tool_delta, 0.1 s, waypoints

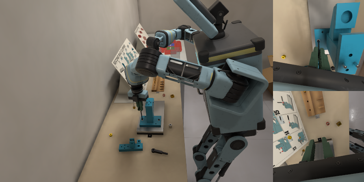R 66 630 1309, 0 100 0, 99 0 -15, 21. L -54 713 974, 4 100 -2, 91 -5 -41, 5. Base. Camera 851, -6 52 86, 99 11 0

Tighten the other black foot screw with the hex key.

R499500500 L500500504500500501496 B500499500
